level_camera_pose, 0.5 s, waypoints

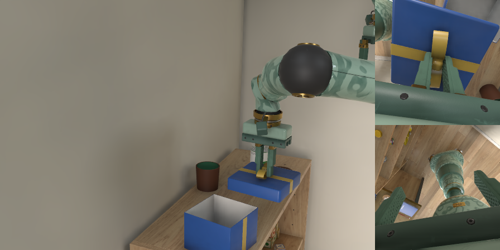R 551 218 1315, 0 100 0, 94 0 34, 110. L 193 433 1072, -1 100 0, -85 0 52, 17. Camera 1663, 0 28 96, 100 0 0
R638555579500600500594500534110 L548608518499600500415500552017

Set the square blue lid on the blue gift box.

R638554578500600500594500534110 L537612494500600500419500558008
